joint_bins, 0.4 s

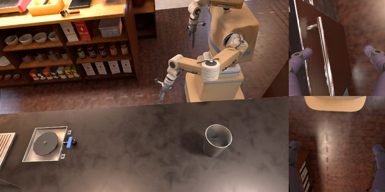R joints 141 -12 -83 94 -84 38 110, 283 21 798, 0 0 -100, 0 100 0, 126, tips 0 -74 146, 0 74 147. L joints 115 49 -110 95 -74 -23 -148, 548 437 643, 44 29 -85, -13 -92 -38, 92, tips 0 57 146, 0 -52 147. Torso joints 197. Camera 551 1156 1646, 8 -60 -79, -99 1 -10

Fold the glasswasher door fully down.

127 128 127 128 129 127 129 255 128 128 128 128 128 128 108 93 94 93 132 99 149 133 128 120 128 128 139 128 129
